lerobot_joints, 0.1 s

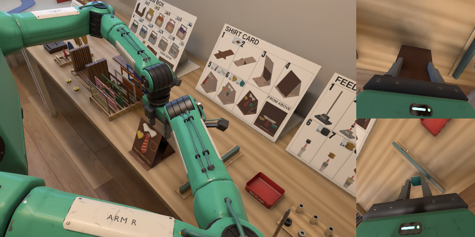R joints 78 37 -93 113 58 -78 -77, 571 -113 101, 34 4 -94, -37 -91 -17, 28. L joints 80 25 -94 107 78 -85 -81, 504 41 91, 0 1 -100, 27 -96 -1, 70. Torso joints 609. Base. Camera 266 -572 751, 33 65 -68, 90 -44 1
{"right_j1.pos": 77.9, "right_j2.pos": 36.9, "right_j3.pos": -92.7, "right_j4.pos": 112.9, "right_j5.pos": 58.0, "right_j6.pos": -78.4, "right_j7.pos": -76.5, "right_grip.pos": 26, "left_j1.pos": 79.7, "left_j2.pos": 25.3, "left_j3.pos": -94.3, "left_j4.pos": 107.1, "left_j5.pos": 78.4, "left_j6.pos": -84.8, "left_j7.pos": -81.5, "left_grip.pos": 63, "t1.pos": 608.7, "forward.pos": 0.0, "left.pos": 0.0, "turn_left.pos": 0.0}

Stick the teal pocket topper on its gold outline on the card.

{"right_j1.pos": 78.9, "right_j2.pos": 38.8, "right_j3.pos": -96.0, "right_j4.pos": 119.6, "right_j5.pos": 51.6, "right_j6.pos": -76.9, "right_j7.pos": -84.6, "right_grip.pos": 24, "left_j1.pos": 79.7, "left_j2.pos": 25.3, "left_j3.pos": -94.3, "left_j4.pos": 107.1, "left_j5.pos": 78.4, "left_j6.pos": -84.8, "left_j7.pos": -81.5, "left_grip.pos": 63, "t1.pos": 608.7, "forward.pos": 0.0, "left.pos": 0.0, "turn_left.pos": 0.0}
